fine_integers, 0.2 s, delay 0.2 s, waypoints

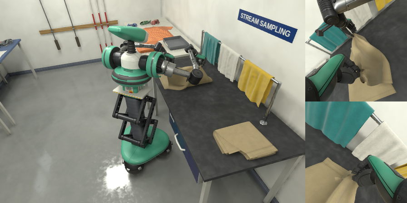R 497 -438 985, 7 -10 -99, 58 -81 12, 0, tips 14 39 124, 22 52 126, 1 51 125, -13 47 122, -28 49 109. L 353 -193 1004, 1 0 -100, -65 76 -1, 0, tips 16 -43 124, 22 -55 127, 5 -45 124, -13 -47 122, -28 -49 109. Base. Camera -1095 -776 1830, 69 38 -62, 44 -90 -7
49681,-43834,98514,28810,9239,522,0,1371,3865,12397,2189,5174,12605,142,5087,12501,-1290,4728,12167,-2755,4904,10940,35314,-19256,100366,-10873,29425,-80,0,1570,-4335,12355,2180,-5539,12706,517,-4454,12426,-1272,-4680,12191,-2788,-4896,10936,0,0,0

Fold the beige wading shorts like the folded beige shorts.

52502,-41578,95703,28317,8323,790,0,2052,7901,10099,1805,2665,11297,465,3960,11869,-1274,4665,12136,-2770,4940,10937,38847,-16086,96326,-10832,29397,90,0,2076,-8103,10063,1883,-2796,11343,558,-3538,11797,-1270,-4763,12187,-2774,-4921,10934,31,-4,0
